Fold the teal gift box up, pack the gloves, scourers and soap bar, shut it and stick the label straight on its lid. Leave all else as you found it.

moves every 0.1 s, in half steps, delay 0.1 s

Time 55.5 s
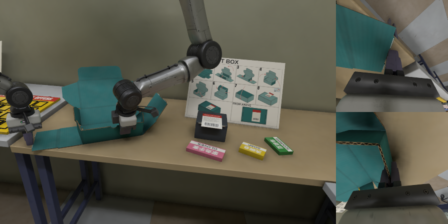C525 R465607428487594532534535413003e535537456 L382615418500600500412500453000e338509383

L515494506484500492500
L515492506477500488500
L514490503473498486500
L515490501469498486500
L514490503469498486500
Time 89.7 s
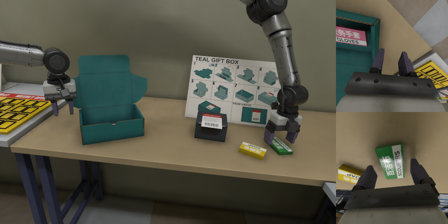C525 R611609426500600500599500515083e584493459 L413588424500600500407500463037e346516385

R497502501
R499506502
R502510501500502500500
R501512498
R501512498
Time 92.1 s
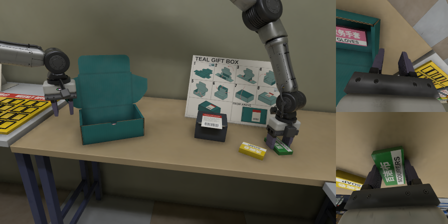C525 R611614426500600500599500514055e581499457 L413588424500600500407500463037e346516385

R503454499
R504432500
R500418500
R499412502
R499422502
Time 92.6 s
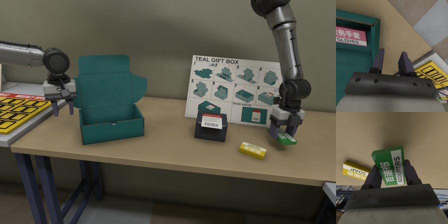C525 R611601425500600500599500514054e588484460 L413588424500600500407500463037e346516385

R500454500
R498484499
hold
R500500500
hold
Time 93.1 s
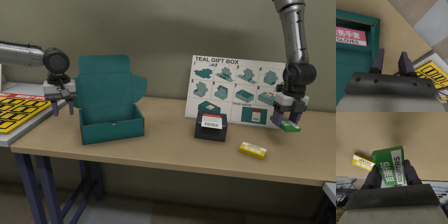C525 R610590426500600500599500514054e592473461 L413588424500600500407500463037e346516385

hold
hold
R503500499
hold
R501500498
hold
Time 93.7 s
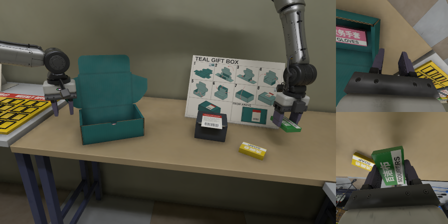C525 R611590426500600500599500514054e592473461 L413588424500600500407500463037e346516385

hold
R481500501500504500500
R454500505500512500500
R420500510500520500500
R391500515500526500500
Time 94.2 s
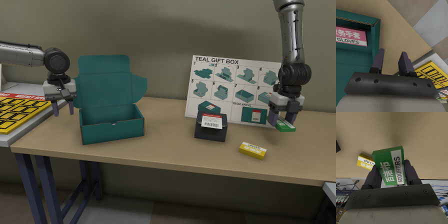C525 R605590426500600500600500508054e592472461 L413588424500600500407500463037e346516385

R374500515500528500500
R370500515502530501500
R372500516502530501500
R372500516499532502500
R371500513499532502500e488540514
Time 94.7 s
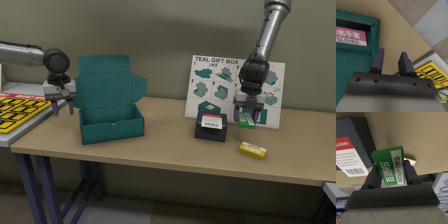C525 R572590430500600500598500482054e592471462 L413588424500600500407500463037e346516385

R373500514500530500500
R372502516500530500500
R373500514500530500500
R371500513500530500500
R373500514500530500500
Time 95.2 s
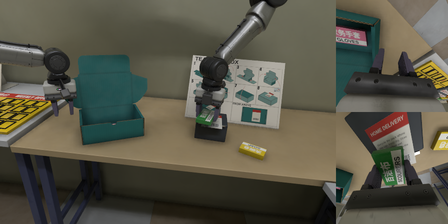C525 R538590433500600500589500455054e587485465 L413588424500600500407500463037e346516385

R373500514499530502500e451586508
R373500514499530502500
R372500516500530500500
R370500515500530500500
R371500513500530500500
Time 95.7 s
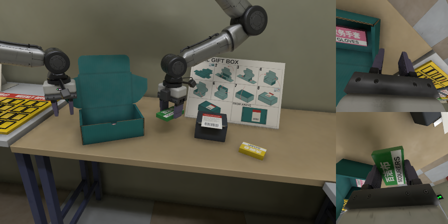C525 R504590437500600500574500432054e574508466 L413588424500600500407500463037e346516385

R373500514500530500500e412584492
R373500514502530501500e403578492
R372500516502532501500
R373500514500532500500
R373500514500530500500
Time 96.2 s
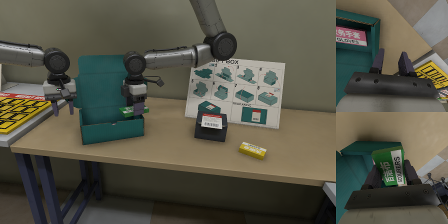C525 R469590440500600500551500414054e550529463 L413588424500600500407500463037e346516385

R394518512500524500500
R427546509500516500500
R465568506499510502500
R489576503
R500566500
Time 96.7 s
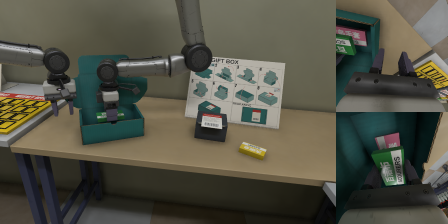C525 R449601443500600500536500407054e528539458 L413588424500600500407500463037e346516385

R501546498500498500513
R500526500
R502510501
R502502501
hold
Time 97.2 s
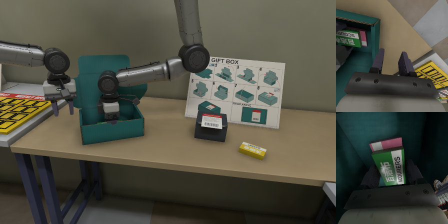C525 R449610443500600500537500407067e526540457 L413588424500600500407500463037e346516385

hold
R500478500e505500507
R500452500e511498508
R503426499e515496506
R511414497500502500512e522492501
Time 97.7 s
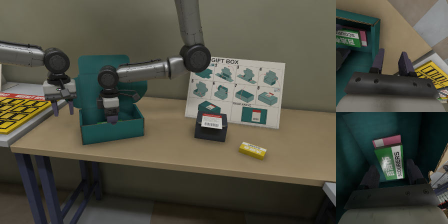C525 R449603443500600500537500407067e527540458 L413588424500600500407500463037e346516385

R546432490500510500500
R587460480501518498500
R618484474501524498500
R624496471500526500500
R625500473500526500500
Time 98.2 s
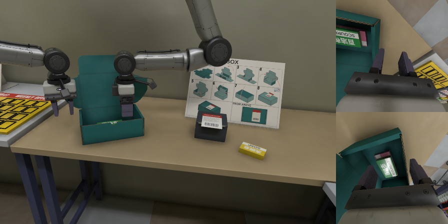C525 R468590438500600500523500403079e544533455 L413588424500600500407500463037e346516385

R623500472500526500500e602424486
R625500473500526500500e595418491
R623500472500526500500e588414492
R624498471500526500500
R624498471500526500500
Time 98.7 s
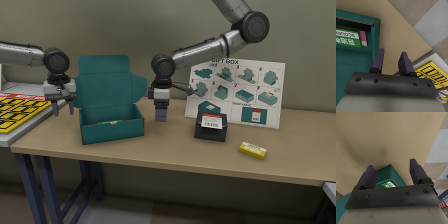C525 R501590432500600500499500400079e571513451 L413588424500600500407500463037e346516385

R625500473500526500500
R625500473500526500500
R623500472500526500500
R623500472500526500500
R623498472501526498500
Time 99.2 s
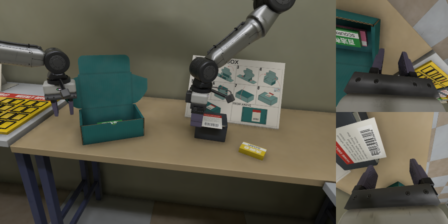C525 R534590424499600500475500403079e586489450 L413588424500600500407500463037e346516385

R625498473501526498500
R623500472500526500500
R623500472500526500500
R623502472500526500500
R618510474498524499500
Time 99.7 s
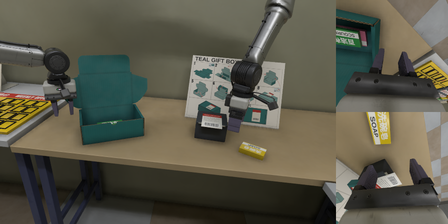C525 R567590418500600501454500411079e592475451 L413588424500600500407500463037e346516385

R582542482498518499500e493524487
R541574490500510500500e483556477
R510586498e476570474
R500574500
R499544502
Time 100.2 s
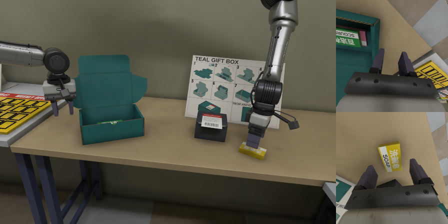C525 R582604414499600500444500417079e589482447 L413588424500600500407500463037e346516385

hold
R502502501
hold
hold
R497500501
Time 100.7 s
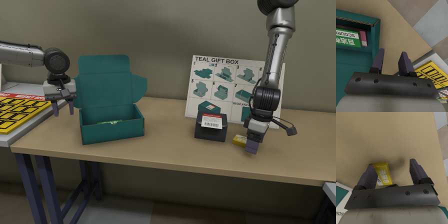C525 R582608414500600500444500417079e587487445 L413588424500600500407500463037e346516385

hold
R498498512
R495498536500502500500
R492498557
R491500568500502500500
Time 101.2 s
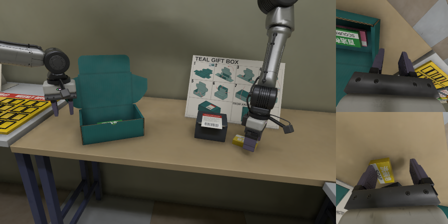C525 R581608419500600500444500417079e588486447 L413588424500600500407500463037e346516385

R493502553
R496502525
R498500504
hold
hold
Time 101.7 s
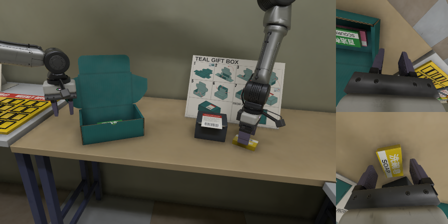C525 R580608428500600500443500418079e589484451 L413588424500600500407500463037e346516385

R500504500
R501508498500498500500
R501510498500496500500
R501510498500496500500
R501512498
R500512500
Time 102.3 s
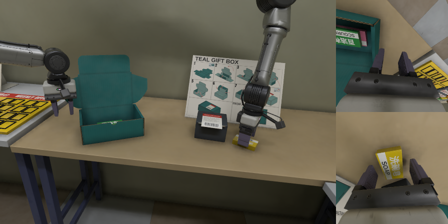C525 R580610428500600500445500417079e588486450 L413588424500600500407500463037e346516385

R500512500
R500512500
R500512500
R500510500
R500508500
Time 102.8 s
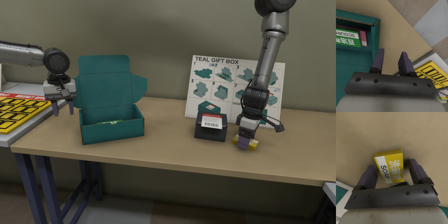C525 R580613427500600500445500417079e587489449 L413588424500600500407500463037e346516385

hold
R500502500
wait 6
R500500500500500500467
hold
hold
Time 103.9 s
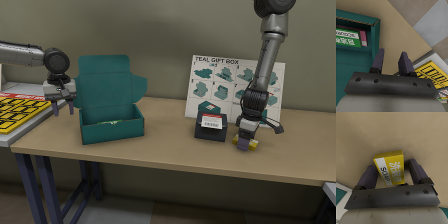C525 R580614428500600500445500417079e586490449 L413588424500600500407500463037e346516385

hold
hold
hold
hold
hold
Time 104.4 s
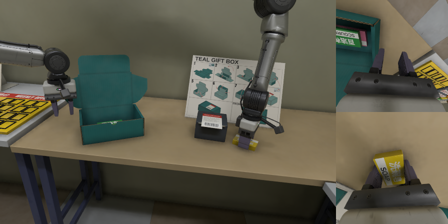C525 R580614428500600500445500417052e586490449 L413588424500600500407500463037e346516385

R500490500
R500468500500500500494
R500444500
R502426501
R500418500
R500414500
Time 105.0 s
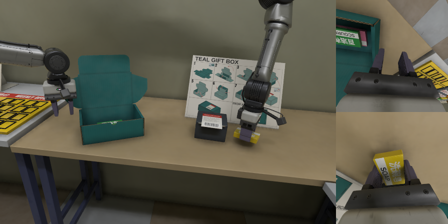C525 R580604428500600500445500417051e590480452 L413588424500600500407500463037e346516385

R500430500
R500464500
hold
R497500501
hold
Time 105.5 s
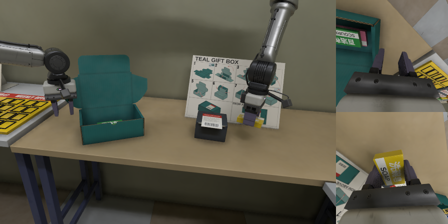C525 R580590427500600500445500417051e593469456 L413588424500600500407500463037e346516385

hold
hold
R474500502500494500500
R442500508500488500500
R409500510500482500500
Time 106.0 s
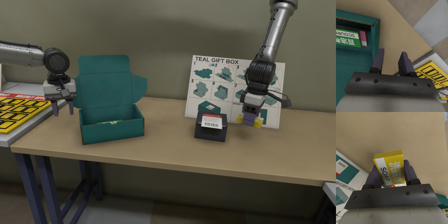C525 R578590428500600500446500416051e593469456 L413588424500600500407500463037e346516385

R389500514500476500500
R380500513500474500500e488544501
R379500515500474500500
R379500515500474500500
R380500513499474502500
